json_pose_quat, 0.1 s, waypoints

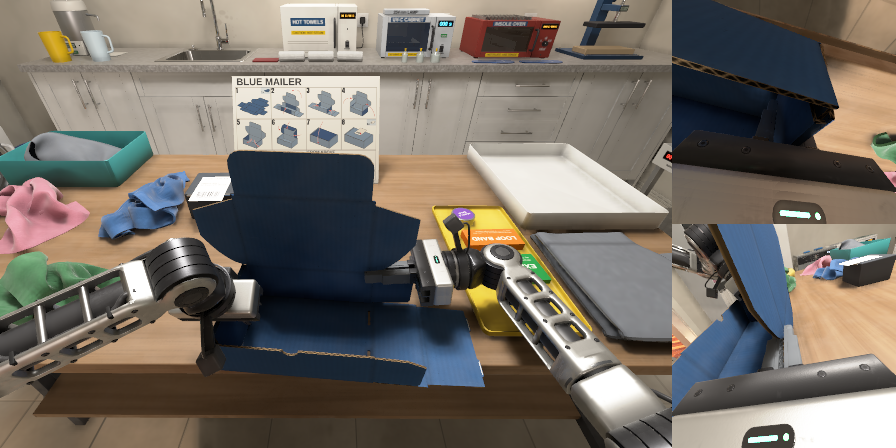R 517 -60 877, 2 99 -10, 100 -2 0, 3. L 464 162 829, 42 -3 -91, 1 100 -3, 20. Base. Camera 126 0 1270, 81 0 -59, 0 -100 0
{"right": {"position": [0.517, -0.060, 0.877], "rotation": [0.469, -0.529, -0.521, -0.478], "gripper": 0.003}, "left": {"position": [0.464, 0.162, 0.829], "rotation": [0.213, 0.004, 0.977, -0.014], "gripper": 0.020}, "base": [0.000, 0.000, 0.000]}

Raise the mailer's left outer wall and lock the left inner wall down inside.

{"right": {"position": [0.516, -0.056, 0.875], "rotation": [0.476, -0.523, -0.526, -0.472], "gripper": 0.000}, "left": {"position": [0.462, 0.164, 0.835], "rotation": [0.205, -0.003, 0.979, 0.001], "gripper": 0.009}, "base": [0.000, 0.000, 0.001]}
